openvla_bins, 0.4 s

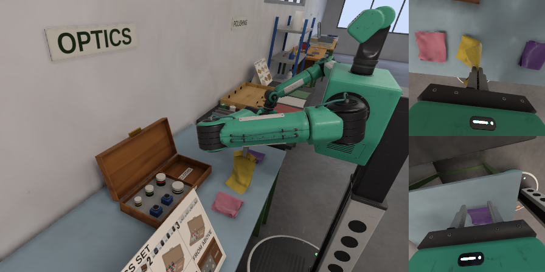R 384 -56 1585, -13 92 37, 88 28 -37, 50. L 203 86 1219, -6 88 48, 51 -39 77, 2. Base. Camera 829, 6 -87 -48

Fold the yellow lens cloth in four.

128 128 128 128 128 128 115 123 114 110 126 145 137 1 128 128 128
